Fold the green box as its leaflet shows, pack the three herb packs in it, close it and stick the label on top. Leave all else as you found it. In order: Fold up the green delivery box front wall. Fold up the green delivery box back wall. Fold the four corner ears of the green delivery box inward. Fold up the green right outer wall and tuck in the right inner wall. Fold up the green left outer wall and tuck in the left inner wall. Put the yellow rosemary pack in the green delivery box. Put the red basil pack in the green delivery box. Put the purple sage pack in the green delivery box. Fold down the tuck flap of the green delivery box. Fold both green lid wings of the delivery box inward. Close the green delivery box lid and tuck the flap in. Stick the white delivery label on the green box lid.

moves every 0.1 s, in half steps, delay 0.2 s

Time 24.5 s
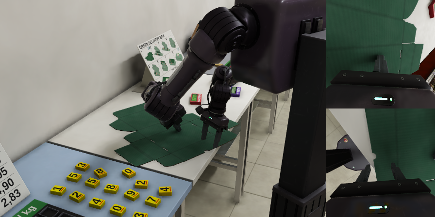C524 R547691590489599501443493582060e622618619 L518694625529586543574452547000e500618523

R491514516505504493500
R488506521
R485506524501502504500
R486504521499500506500
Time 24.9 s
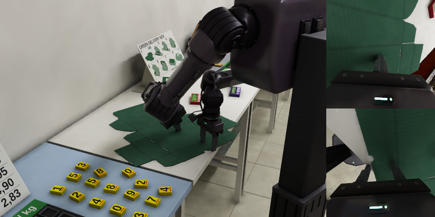C524 R546694591498600507446493584061e615618616 L518694625529586543574452547000e500617523

R488500519495502513500
R490496519493502522500
R490494519490502527500
R488494519487500525500 L501542496
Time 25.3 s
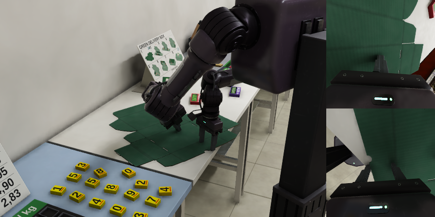C524 R546694592493600502446495584062e622617619 L518694625529586543574452547000e500618523

R486492520492490518500
R483490518498484511500
R483488518501484506500
R484482520503488503500
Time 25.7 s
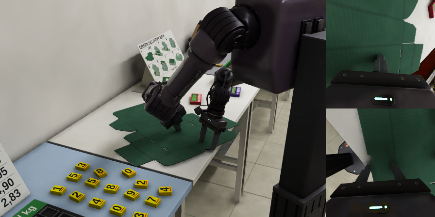C524 R545693592479597492442495581061e630615623 L518694625529586543574452547000e500618523

R483472524
R480464529
R476456538503504503500
R473456545505506503500
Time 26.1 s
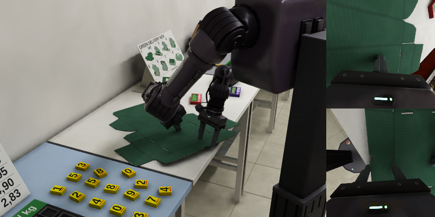C524 R544689592480597490436495576062e628614625 L518694625529586543574452547000e500618523

R472468559507506505500
R475484571509504504500
R485502587511502504500
R497514587
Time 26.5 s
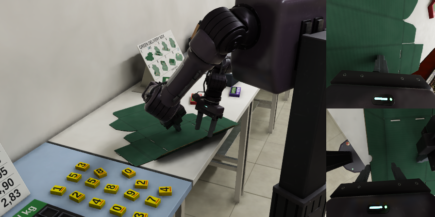C524 R540680598479597491438494578061e625611628 L518694625529585543574451547000e500618524

R505512579
R506512572
R494516567
R483522561
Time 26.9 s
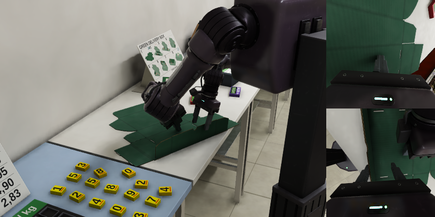C524 R540681613478597494438491578061e629608631 L518694625529586543574451547000e500618523

R479530552
R480532539
R486524530
R488522527
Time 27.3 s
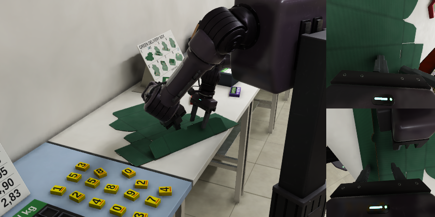C524 R537685622478597493438492578062e625607631 L518694625529586543574452547000e500617524

R490520527
hold
hold
hold
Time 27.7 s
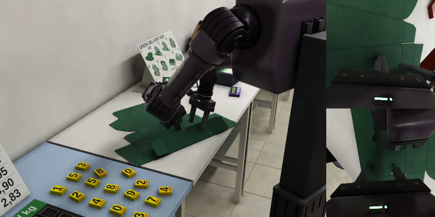C524 R537686622480598492438493578062e624607631 L518694625528585543574452547000e500618524

hold
hold
R499500515
R508484507e525490509
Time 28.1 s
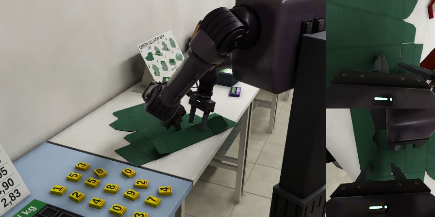C524 R537687623479598492438493578062e624608631 L518694625528586543574452547000e500618523

R514460507505504503500
R517442513502510502500
R512454526498526498500
R505476542495540495500
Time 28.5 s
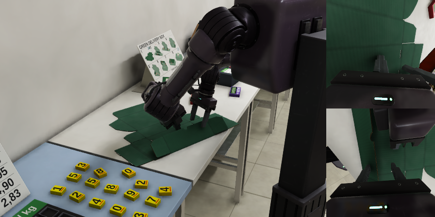C524 R539680623478597495440491580060e628605633 L518694625529586543574452547000e500617523

R499492549494552493500e489482515
R497504550492558492500e485484514
R497510550492562492500e482486510
R496512548492562492500e480486511
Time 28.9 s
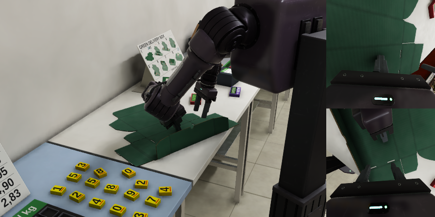C524 R540675631481598498470496595060e626602635 L518694625529586543574452547000e500617523

R496510548492560492500e479492505
R498510548492560492500e477490505
R498510548492562492500e475484508
R496510548492562492500
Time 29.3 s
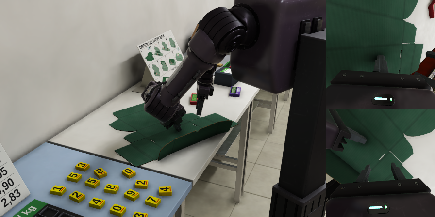C524 R540677641487599499517503599060e621600637 L518694625529586543574452547000e500618523

R496512548490560492500
R498514548490558492500
R496526548494550493500
R494538548497538495500
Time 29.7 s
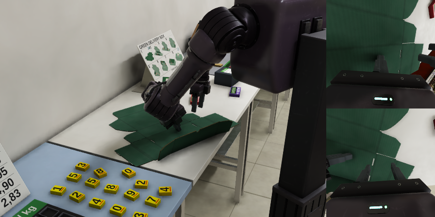C524 R540680651492600497560507579060e614598637 L518694625529586543574452547000e500617523

R495546540498522498500
R496544529498508500500
R500528518500502500500
R498510511
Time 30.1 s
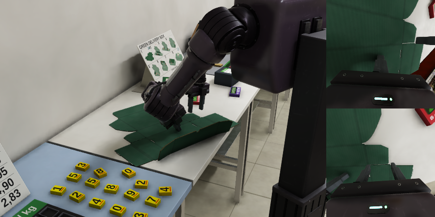C524 R539688660494600495578507562060e606598634 L518694625529586542574452547000e500617523

hold
hold
hold
hold
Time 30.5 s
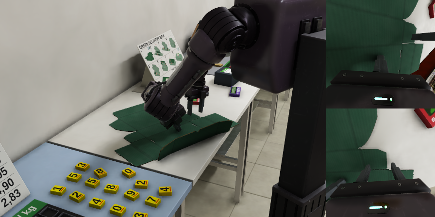C524 R539690661494600496578507562060e606598634 L518694625529586543574452547000e500617523

R500504500
hold
R500504502
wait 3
R497512505500508500500
